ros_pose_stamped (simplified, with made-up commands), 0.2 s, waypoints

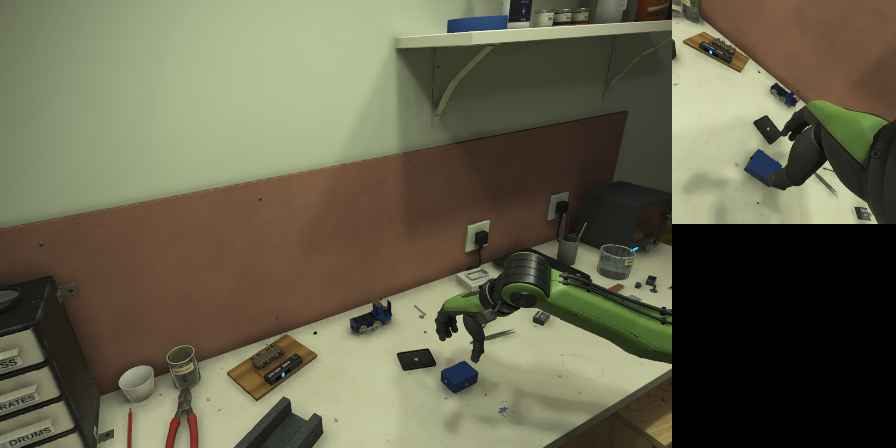R 443 -303 104, 0 -1 -100, 85 -53 1, 62, tips 15 8 125, 21 85 126, 4 86 125, -13 85 121. Camera 346 354 652, 43 -81 -40, -89 -45 -6
pose: {position: {x: 0.4426, y: -0.3027, z: 0.1040}, orientation: {x: 0.874, y: 0.485, z: 0.001, w: 0.004}}
gripper: {position: 0.0620}
thumb: {thumb_x: 0.0149, thumb_y: 0.0084, thumb_z: 0.1245}
index: {index_x: 0.0213, index_y: 0.0853, index_z: 0.1255}
middle: {middle_x: 0.0042, middle_y: 0.0855, middle_z: 0.1254}
ring: {ring_x: -0.0128, ring_y: 0.0854, ring_z: 0.1211}

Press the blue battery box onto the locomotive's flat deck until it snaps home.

pose: {position: {x: 0.4426, y: -0.3030, z: 0.0828}, orientation: {x: 0.875, y: 0.484, z: 0.000, w: 0.005}}
gripper: {position: 0.0625}
thumb: {thumb_x: 0.0150, thumb_y: 0.0081, thumb_z: 0.1245}
index: {index_x: 0.0212, index_y: 0.0855, index_z: 0.1255}
middle: {middle_x: 0.0042, middle_y: 0.0860, middle_z: 0.1254}
ring: {ring_x: -0.0128, ring_y: 0.0856, ring_z: 0.1211}
